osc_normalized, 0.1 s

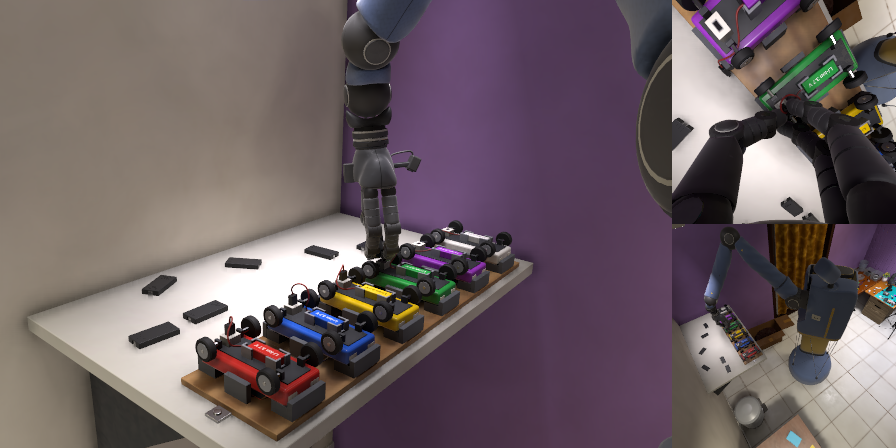R 246 -830 885, -11 9 -99, -15 98 10, 0, tips 0 -7 174, 15 11 178, -15 0 175. Base. Camera 356 109 1231, -4 -95 -31, -100 3 3

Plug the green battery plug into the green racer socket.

[0.000, 0.000, -0.007, 0.000, 0.000, 0.000, 1.00, 0.000, 0.000, 0.000, 0.000, 0.000, 0.000, 0.000, 0.000, 0.000, 0.000, 0.000, 0.000]
